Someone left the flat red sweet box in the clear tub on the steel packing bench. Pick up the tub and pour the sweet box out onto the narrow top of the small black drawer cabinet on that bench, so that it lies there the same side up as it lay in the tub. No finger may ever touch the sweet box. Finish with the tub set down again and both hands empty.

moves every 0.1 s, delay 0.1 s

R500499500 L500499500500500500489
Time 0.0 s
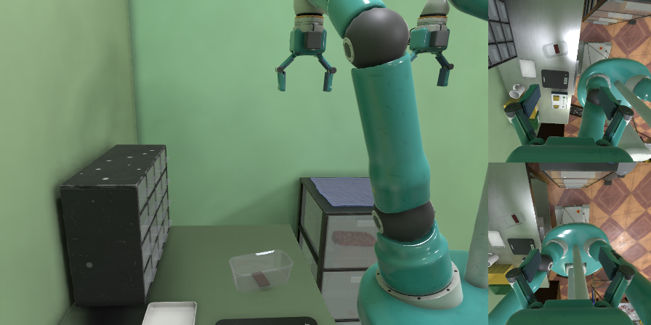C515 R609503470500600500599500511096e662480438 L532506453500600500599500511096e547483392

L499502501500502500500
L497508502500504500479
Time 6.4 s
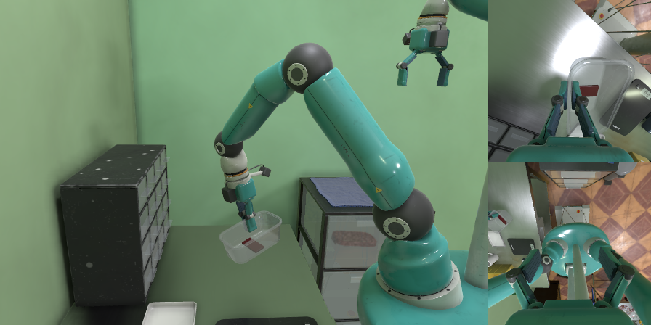C515 R609503470500600500599500511096e662480438 L501594462526596506560489421004e527493419

L478465497508484492500
L478466496508485493500
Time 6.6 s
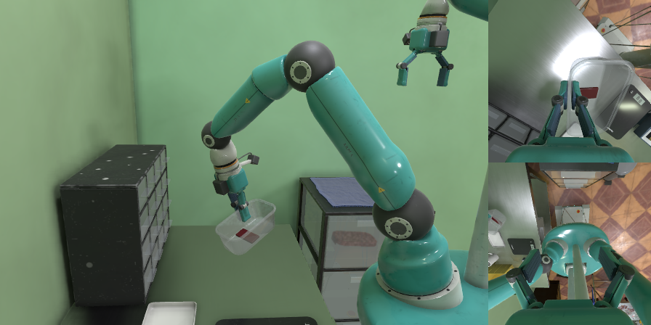C515 R609503470500600500599500511096e662480438 L497586462531594515568489428004e527493417

L478466495508485494500
L478466494508484494500
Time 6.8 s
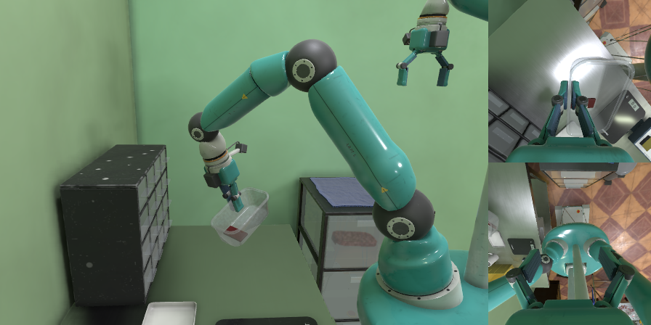C515 R609503470500600500599500511096e662480438 L492579461533591524576490435004e527492414

L478467492509484494500
L478468491510485495500
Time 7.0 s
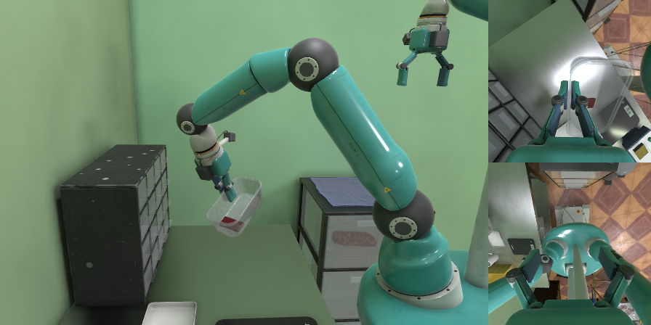C515 R609503470500600500599500511096e662480438 L487572460534588534583490445004e527492412

L478468490510485495500
L479468490510484496500
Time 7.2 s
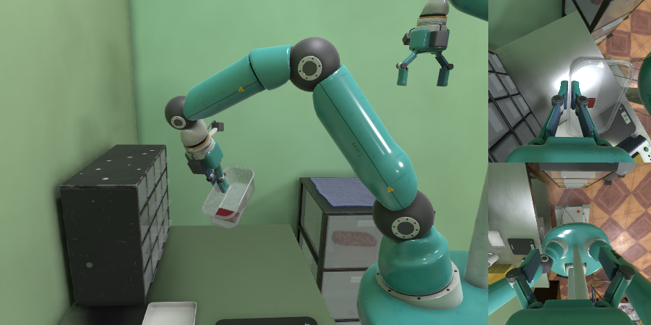C515 R609503470500600500599500511096e662480438 L482565458532583545588491454004e527492410

L479469489510484497500
L480469488510485497500
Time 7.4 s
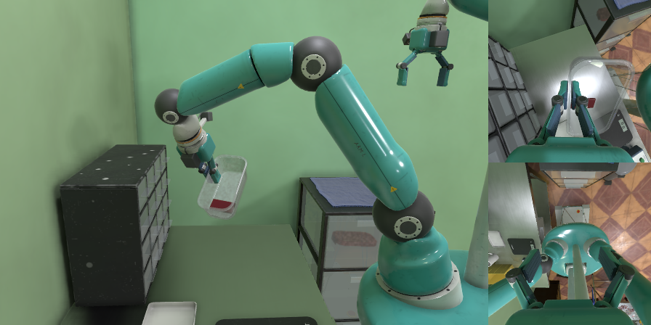C515 R609503470500600500599500511096e662480438 L477558455529579555593491464004e527492408

L480470486510485498500
L481471486511484499500
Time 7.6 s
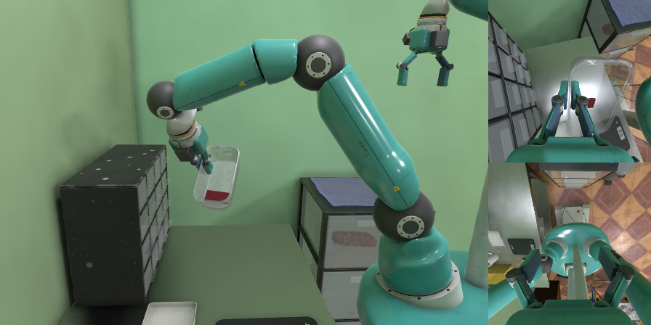C515 R609503470500600500599500511096e662480438 L473552453524574563596491474004e528491406

L482470486511484499500
L483470485511485500500
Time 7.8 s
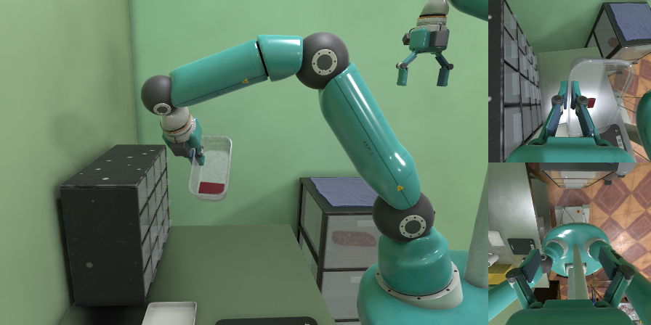C515 R609503470500600500599500511096e662480438 L469545450516568572599492486004e529490404

L484472485510485501500
L485472485510484501500
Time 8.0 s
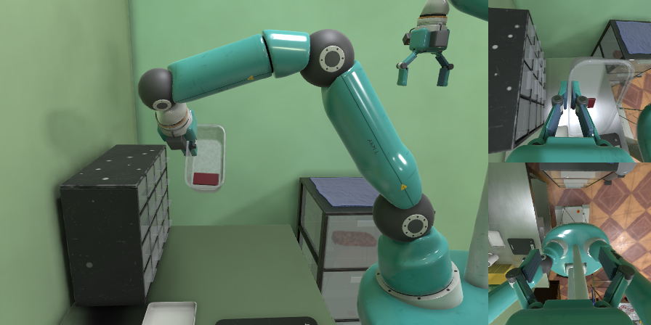C515 R609503470500600500599500511096e662480438 L465539446507562578600493496004e531489403

L486472485511484501500
L487474485511485502500
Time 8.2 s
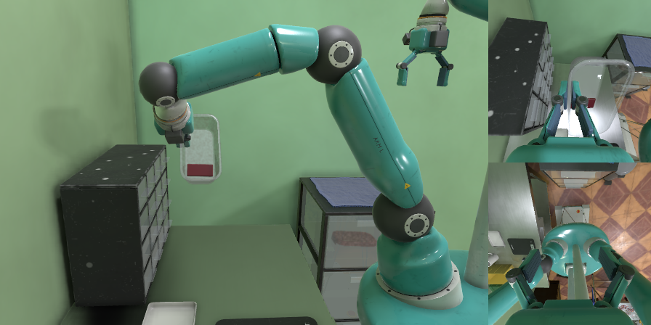C515 R609503470500600500599500511096e662480438 L462533443497556583599494508004e533488401

L491480486510485503500
L496488489508487503500
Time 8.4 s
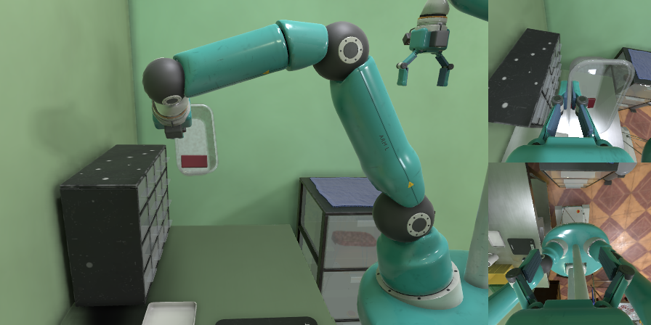C515 R609503470500600500599500511096e662480438 L459528440486548586598494519004e536487401

L500494493504492502500
L500497498
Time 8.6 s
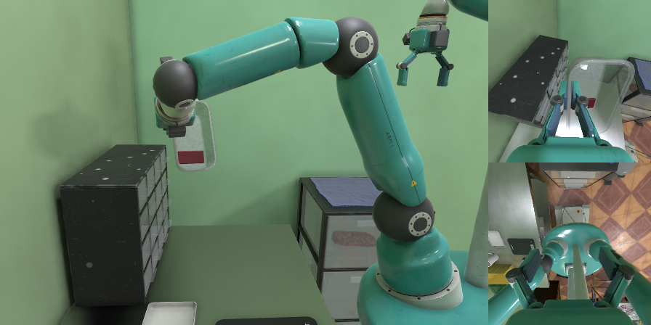C515 R609503470500600500599500511096e662480438 L458526438477543587596495527004e540485401

hold
hold
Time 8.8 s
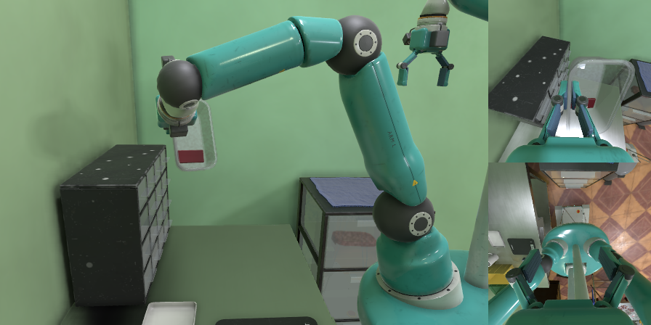C515 R609503470500600500599500511096e662480438 L458526438476543587596495528004e541484401

hold
hold
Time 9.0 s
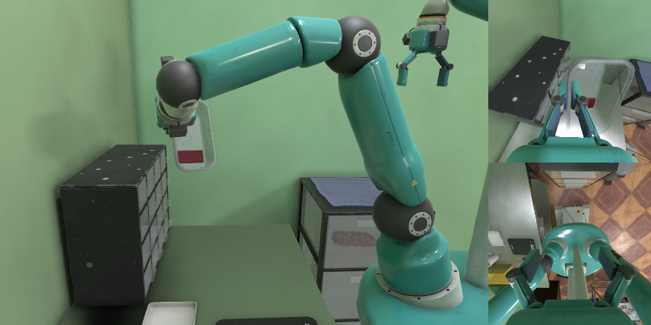C515 R609503470500600500599500511096e662480438 L458526438476543587596495528004e541484401

L502495497505500501500
L504491494509500503500
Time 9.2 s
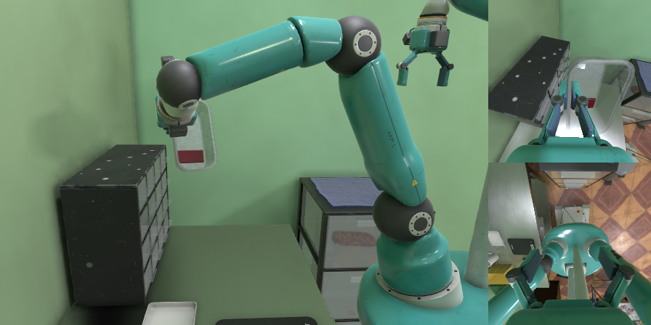C515 R609503470500600500599500511096e662480438 L458526438476543587596495528004e541484401

L506486490513500506500
L506481488516500507500
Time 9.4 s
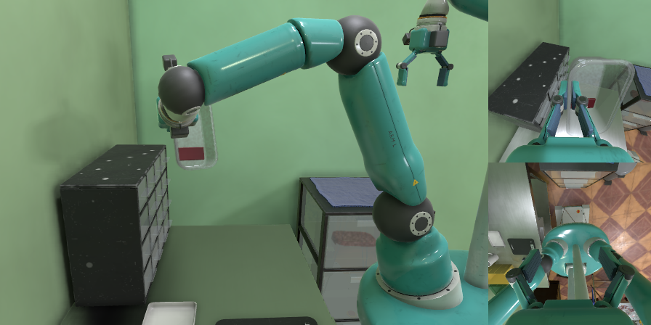C515 R609503470500600500599500511096e662480438 L459524436475535590596496528004e541484401

L505479487518501507500
L501480491515501507500
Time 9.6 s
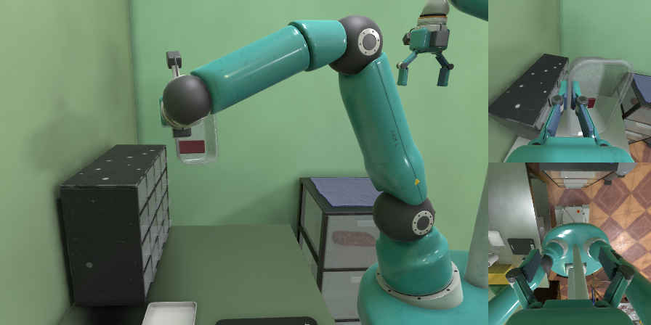C515 R609503470500600500599500511096e662480438 L461519433473521594596497528004e541484401

L491480511503500504500
L481479533489500500500
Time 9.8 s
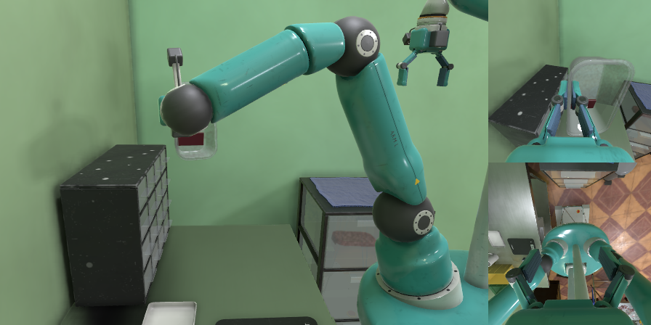C515 R609503470500600500599500511096e662480438 L460516432473512596596499527004e540485400

L477479539482500499500
L476482533482498501500
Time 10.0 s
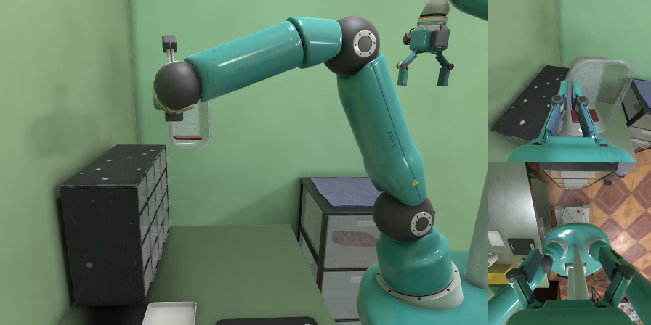C515 R609503470500600500599500511096e662480438 L456511441474522594597502526004e540485401

L476486525482496502500
L476489520482495502500
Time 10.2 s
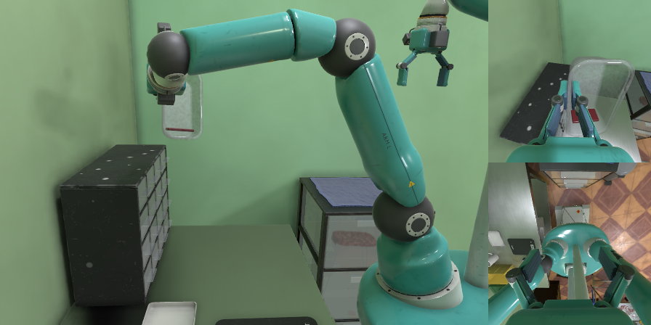C515 R609503470500600500599500511096e662480438 L451508447473534590596507527004e539485401

L475492515483494502500
L474496511484492503500
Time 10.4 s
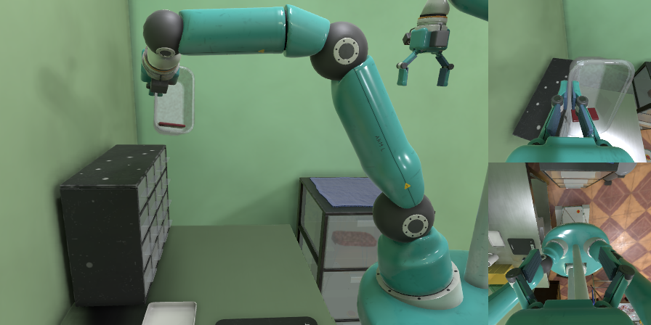C515 R609503470500600500599500511096e662480438 L446506451469546583595512529004e536486402

L474498506485490504500
L475499503486488504500
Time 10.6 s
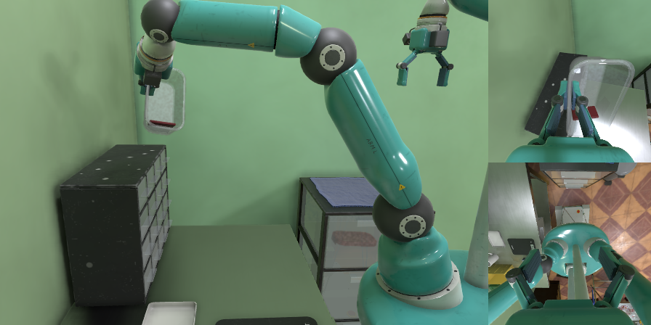C515 R609503470500600500599500511096e662480438 L440506454463555575593518533004e532489404

L475501500487487503500
L474504498488486503500
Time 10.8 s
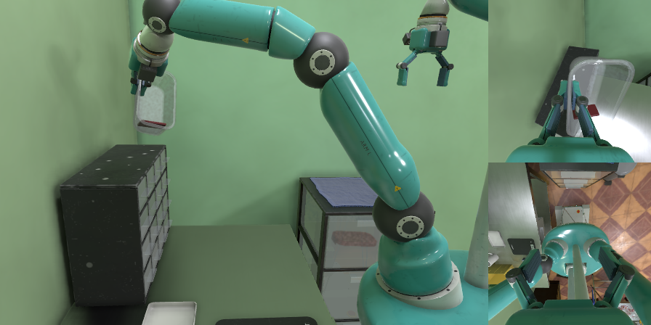C515 R609503470500600500599500511096e662480438 L435506454455561565589524539004e530490406

L473505496489486504500
L473505496490485505500
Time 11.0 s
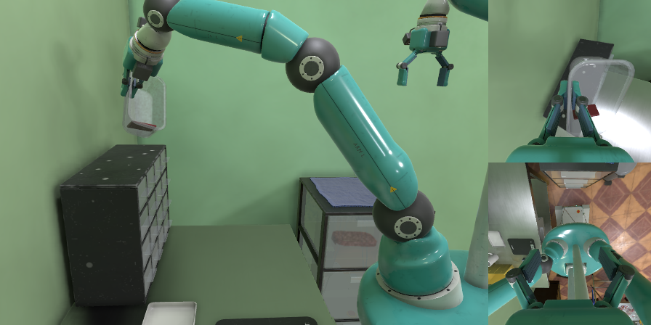C515 R609503470500600500599500511096e662480438 L429508454447565555584530545004e527492408

L475506497490485505500
L476507497490485505500
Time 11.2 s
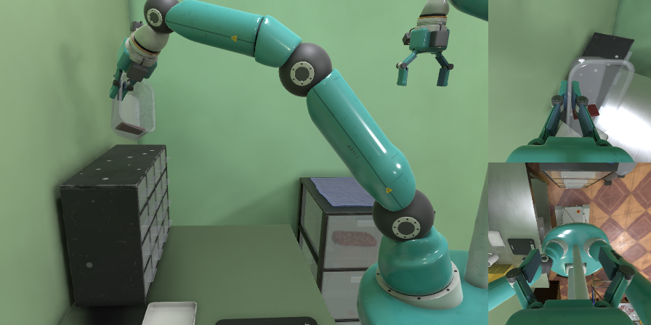C515 R609503470500600500599500511096e662480438 L423509453439567543577537552004e524494411

L477507497490486505500
L479507498489486506500
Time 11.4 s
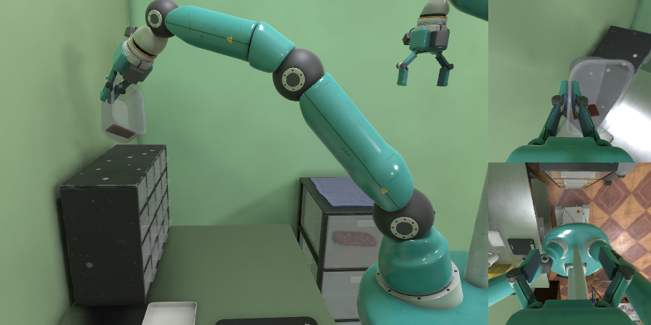C515 R609503470500600500599500511096e662480438 L418511452433567531570543557004e522497414

L482507500488487507500
L484507502487489508500
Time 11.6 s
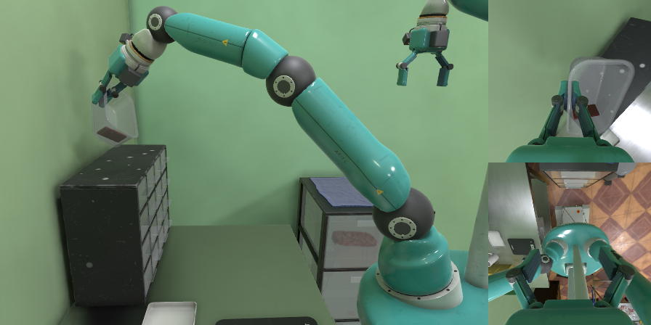C515 R609503470500600500599500511096e662480438 L413513452427566518562551560004e519499418

L488508504486493508500
L492508505486496508500
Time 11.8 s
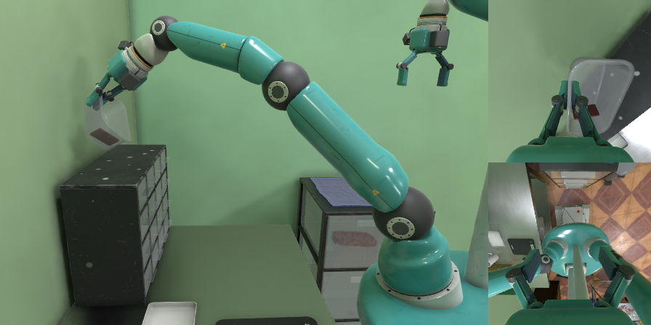C515 R609503470500600500599500511096e662480438 L410515453423563506554561558004e517502422

L497506505487499507500
L500504505490501505500
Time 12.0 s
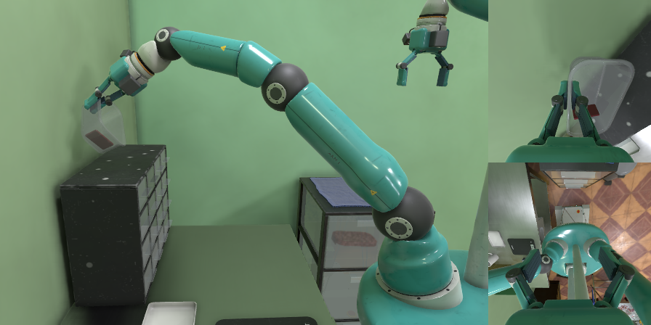C515 R609503470500600500599500511096e662480438 L408517454419558498549570552004e517503424

L501501502494502503500
L500499500498501501500
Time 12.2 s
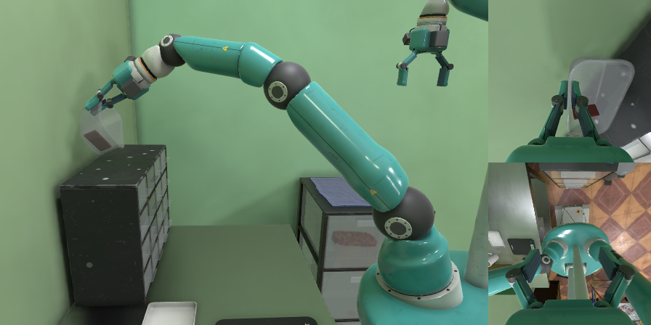C515 R609503470500600500599500511096e662480438 L409518456417556496547574547004e518502425

L500498499
hold
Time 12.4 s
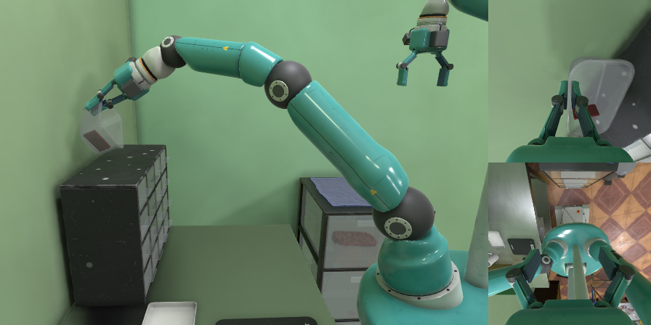C515 R609503470500600500599500511096e662480438 L409517456417555496547575546004e519501425

L501499500
L501500502497501502500
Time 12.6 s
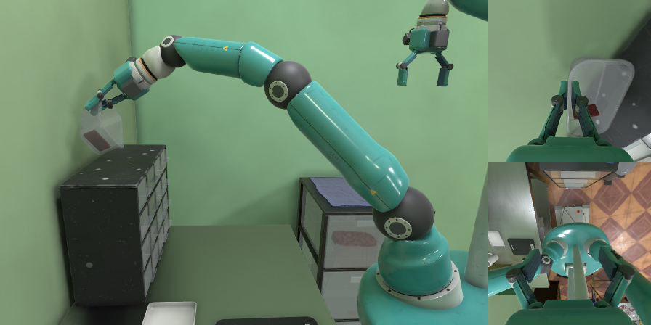C515 R609503470500600500599500511096e662480438 L409518456417555495547575546004e519502425

L501500504493503504500
L502502506489504505500
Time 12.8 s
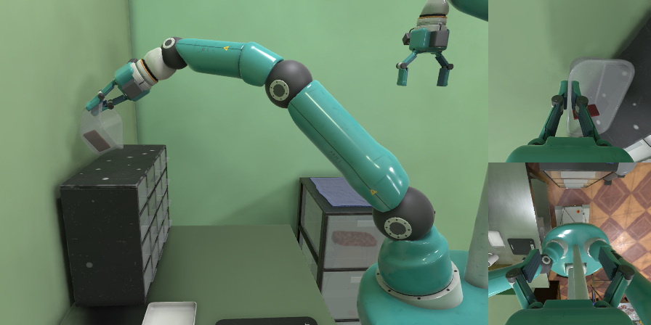C515 R609503470500600500599500511096e662480438 L409518456416553495546577543004e519501425

L504503508486504506500
L504506510485504507500
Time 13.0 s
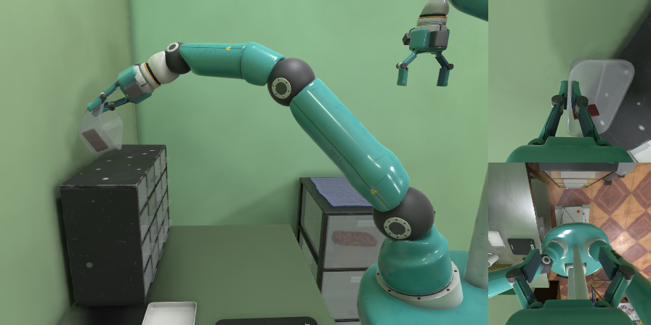C515 R609503470500600500599500511096e662480438 L409519458413549493544583534004e520500425

L503507510484504507500
L503509509484504506500
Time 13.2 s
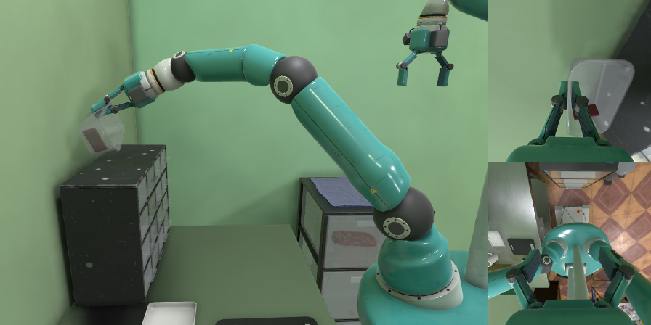C515 R609503470500600500599500511096e662480438 L410520460410543490540589523004e521499425

L503510509484503505500
L503511510483503504500
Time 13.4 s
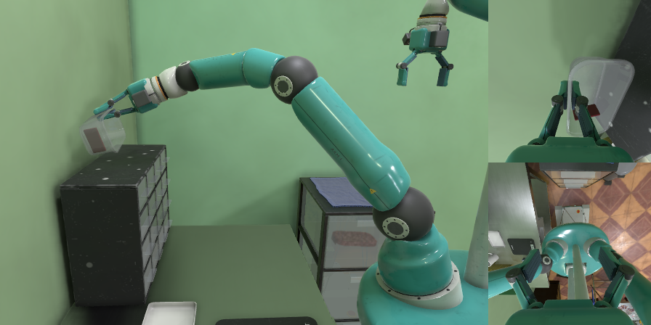C515 R609503470500600500599500511096e662480438 L411523462408538488537592511004e522499426

L501511510483502503500
L499511509485502503500
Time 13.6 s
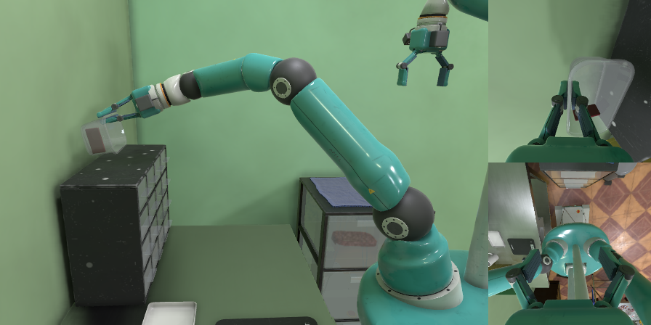C515 R609503470500600500599500511096e662480438 L411525464407533485534594498004e521500428

L497511507488502502500
L495510503492501501500
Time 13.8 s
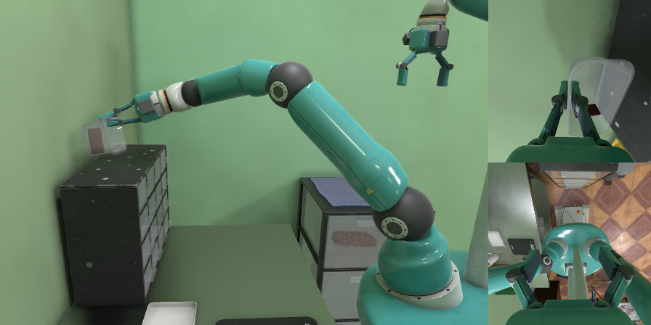C515 R609503470500600500599500511096e662480438 L411528467406530483532594487004e520502430

L494507500496500501500
L496504499499499505500
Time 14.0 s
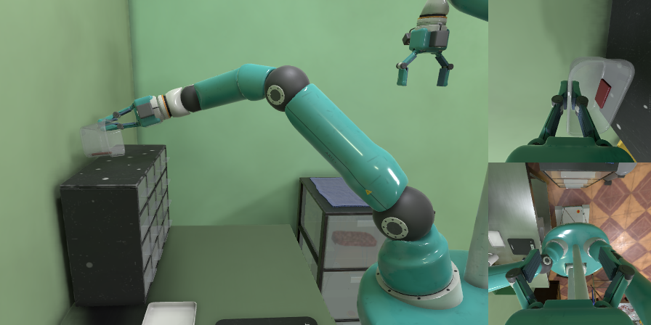C515 R609503470500600500599500511096e662480438 L410530467406528482531593482004e519504431

L500500498502499511500
L505498497504500515500
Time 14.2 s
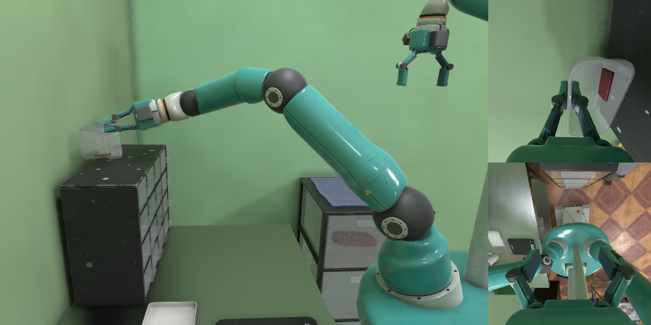C515 R609503470500600500599500511096e662480438 L409531467405523481526595483004e518505432

L508497495505500517500
L510497496504500519500
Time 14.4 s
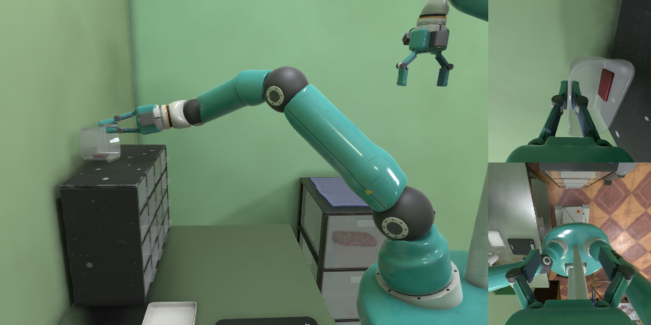C515 R609503470500600500599500511096e662480438 L410531466402512482515598486004e519504431

L512498497504500520500
L513499498503501519500
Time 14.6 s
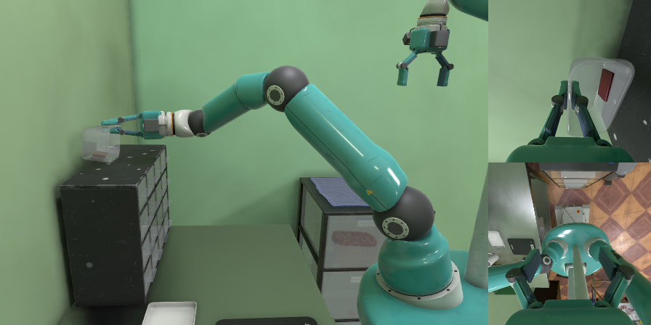C515 R609503470500600500599500511096e662480438 L413531465402498482500599489004e519504430

L513499498503501519500
L511500499502501517500
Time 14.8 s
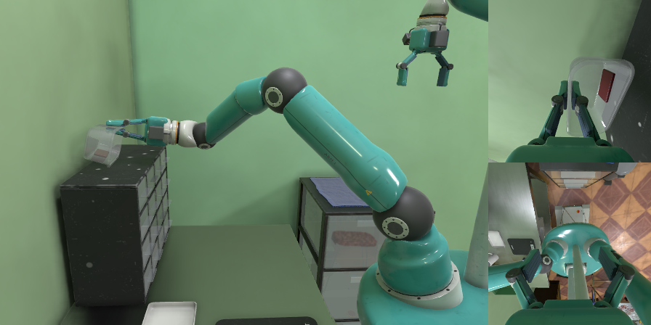C515 R609503470500600500599500511096e662480438 L416531465403485483486599492004e518505431

L508501500501502513500
L505500499501501508500
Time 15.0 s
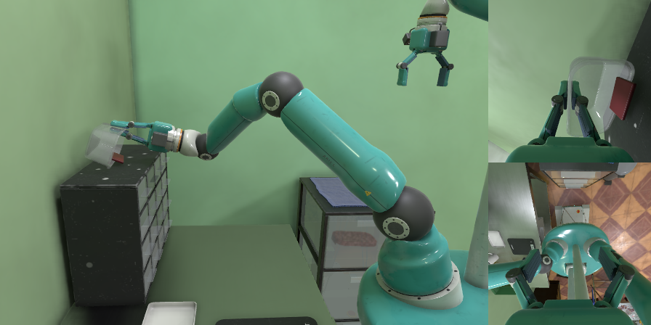C515 R609503470500600500599500511096e662480438 L418531465405474484475596493004e516507432

L503500498501500504500
hold
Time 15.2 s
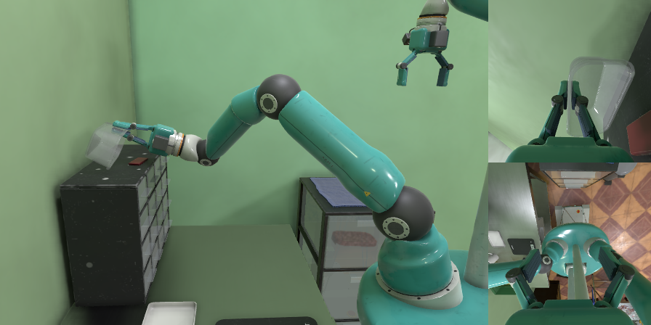C515 R609503470500600500599500511096e662480438 L419532465406469484470595494004e515508432

hold
hold
L497498499
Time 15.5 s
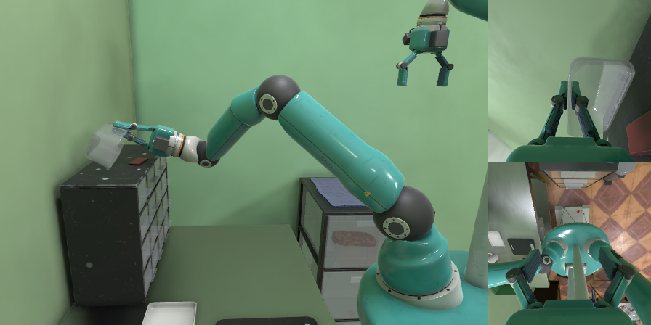C515 R609503470500600500599500511096e662480438 L419532465406469484469595495004e515508432

L494497498
L492495498
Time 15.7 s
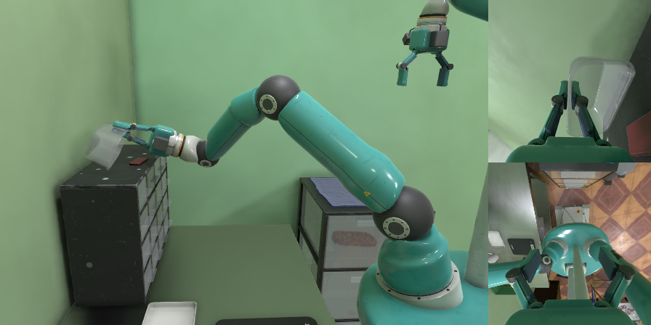C515 R609503470500600500599500511096e662480438 L418532465406469484469595495004e515508432

L493492498
L498487500498502497500
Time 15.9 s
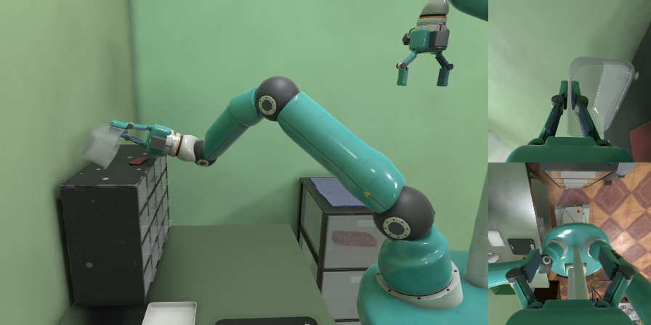C515 R609503470500600500599500511096e662480438 L417531464406469484469595495004e515509432

L506482503496504494500
L518480507494505489500
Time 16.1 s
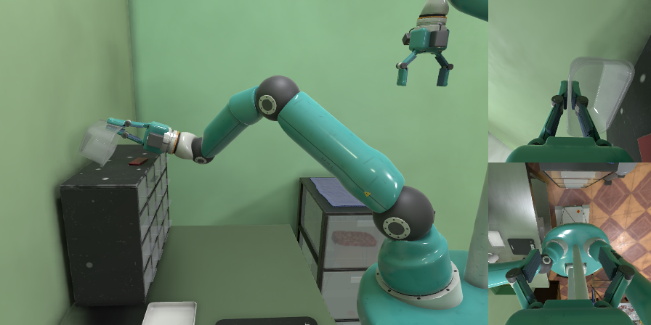C515 R609503470500600500599500511096e662480438 L416529464406470485471595494004e515508431

L529483510492506486500
L536489511491507485500
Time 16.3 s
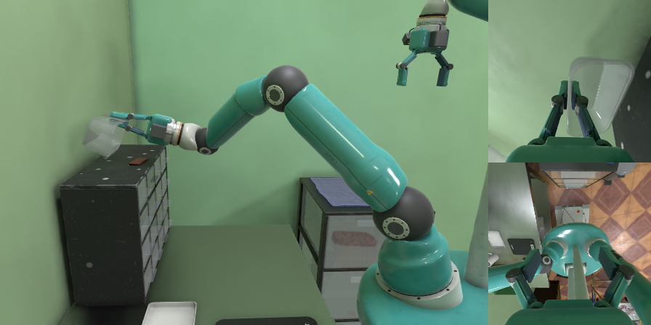C515 R609503470500600500599500511096e662480438 L419525466403477490478597490004e520502428

L538495510491508485500
L539500509491508485500
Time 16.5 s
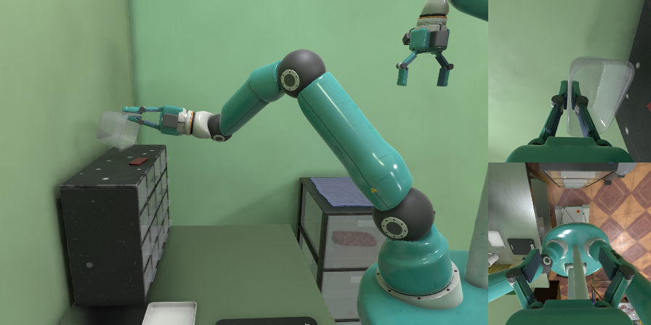C515 R609503470500600500599500511096e662480438 L427522468401487496488598485004e527495423

L540504509491507485500
L541507509491507485500
